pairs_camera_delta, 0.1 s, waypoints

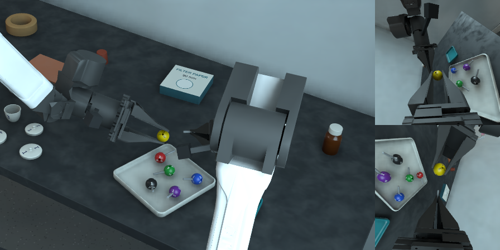R 15 14 1189, -45 -12 88, -1 -99 -14, 3. L -49 19 1160, 93 36 13, -37 93 6, 22. Camera 852, 8 -79 -61

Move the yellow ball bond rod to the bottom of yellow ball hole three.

R: position x=+3 y=-23 z=-19 rotation rx=+10.9 ry=+9.1 rz=-17.6 grip=-3 | L: position x=+2 y=-4 z=-1 rotation rx=-11.5 ry=-6.6 rz=+7.7 grip=-5
